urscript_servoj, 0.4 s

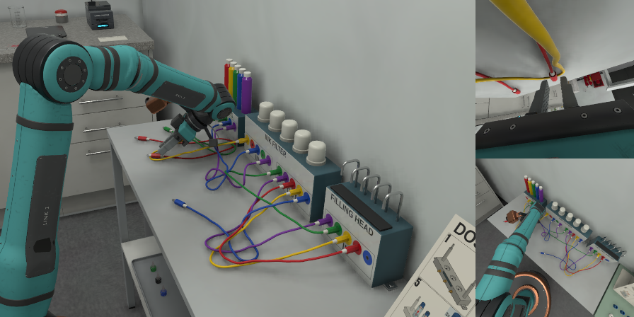R joints -34 13 105 36 93 -135, 472 438 35, -69 24 -68, -33 -94 0, 22. Camera 240 -906 710, 29 84 -46, 95 -32 2
servoj([-0.5972, 0.2224, 1.8395, 0.6265, 1.6295, -2.3568])
rq_move(204)

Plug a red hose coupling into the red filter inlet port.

servoj([-0.5724, 0.2142, 1.7600, 0.6200, 1.7110, -2.3175])
